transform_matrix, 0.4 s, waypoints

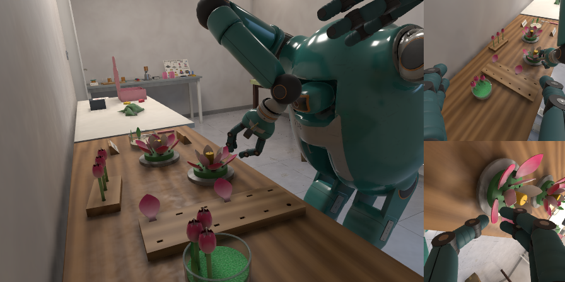R 338 -77 879, 25 -58 -78, 54 -58 60, 15, tips 0 -16 146, 12 16 147, -12 15 147. L 392 316 1175, 51 -70 -50, -84 -52 -13, 126, tips 0 75 145, 12 -74 147, -12 -74 147. Base. Camera 716 597 1159, -38 -87 -31, -91 42 -6
right matrix: 0.802 0.544 0.249 0.338 0.574 -0.582 -0.576 -0.077 -0.169 0.605 -0.778 0.879; gripper: 0.015; thumb: 0.000 -0.016 0.146; index: 0.012 0.016 0.147; middle: -0.012 0.015 0.147
left matrix: 0.167 -0.843 0.511 0.392 -0.491 -0.521 -0.699 0.316 0.855 -0.134 -0.501 1.175; gripper: 0.126; thumb: 0.000 0.075 0.145; index: 0.012 -0.074 0.147; middle: -0.012 -0.074 0.147
base: 0.000 0.000 0.000

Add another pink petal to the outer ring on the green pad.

right matrix: 0.923 0.371 0.098 0.385 0.373 -0.928 0.004 -0.059 0.092 0.033 -0.995 0.888; gripper: 0.014
left matrix: 0.167 -0.843 0.511 0.392 -0.492 -0.521 -0.698 0.315 0.855 -0.134 -0.502 1.175
